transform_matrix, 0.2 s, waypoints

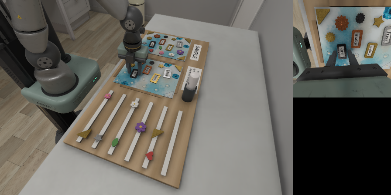R 369 124 38, 0 0 -100, 100 9 0, 36. Camera 592 -349 503, -21 59 -78, 94 34 1
matrix: -0.086 0.996 0.000 0.369 0.996 0.086 0.004 0.124 0.004 0.000 -1.000 0.038; gripper: 0.036

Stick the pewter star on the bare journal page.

matrix: -0.033 0.999 0.000 0.370 0.999 0.033 0.003 0.105 0.003 0.000 -1.000 0.052
